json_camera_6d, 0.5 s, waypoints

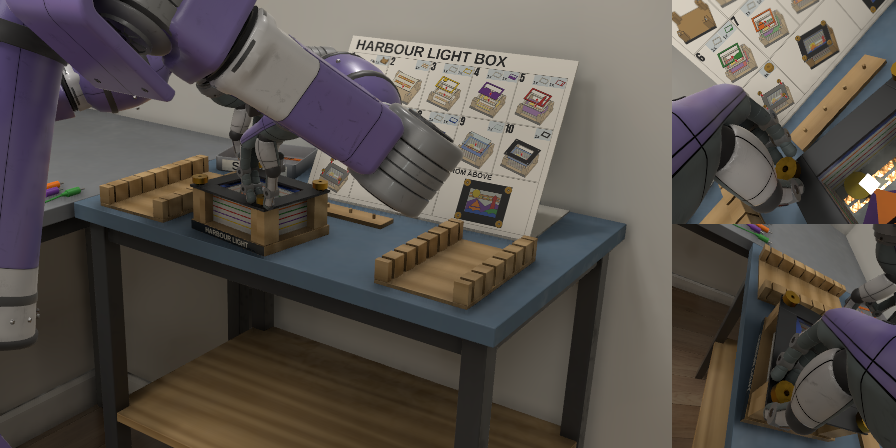R -106 -40 1334, -1 95 32, -54 -28 79, 24, tips 16 29 124, 24 66 125, 7 70 126, -10 40 61. L -132 -106 1511, -2 94 34, -80 19 -57, 22, tips 16 -29 123, 24 -66 125, 6 -67 125, -10 -40 60. Base. Camera 503, 2 -94 -34
{"right": {"position": [-0.106, -0.040, 1.334], "rotation": [-0.839, 0.169, -0.517, -0.544, -0.276, 0.793], "gripper": 0.024, "thumb": [0.016, 0.029, 0.124], "index": [0.024, 0.066, 0.125], "middle": [0.007, 0.070, 0.126], "ring": [-0.010, 0.040, 0.061]}, "left": {"position": [-0.132, -0.106, 1.511], "rotation": [0.599, 0.283, -0.749, -0.801, 0.188, -0.569], "gripper": 0.022, "thumb": [0.016, -0.029, 0.123], "index": [0.024, -0.066, 0.125], "middle": [0.006, -0.067, 0.125], "ring": [-0.010, -0.040, 0.060]}, "base": [0.000, 0.000, 0.000]}

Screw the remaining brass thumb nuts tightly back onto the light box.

{"right": {"position": [-0.105, -0.042, 1.335], "rotation": [-0.500, 0.274, -0.822, -0.866, -0.186, 0.465], "gripper": 0.003, "thumb": [0.015, 0.039, 0.122], "index": [0.023, 0.060, 0.124], "middle": [0.006, 0.062, 0.124], "ring": [-0.010, 0.040, 0.064]}, "left": {"position": [-0.131, -0.107, 1.511], "rotation": [0.895, 0.171, -0.411, -0.445, 0.299, -0.844], "gripper": 0.004, "thumb": [0.016, -0.037, 0.122], "index": [0.023, -0.061, 0.124], "middle": [0.006, -0.062, 0.124], "ring": [-0.010, -0.040, 0.063]}, "base": [0.000, 0.000, 0.000]}
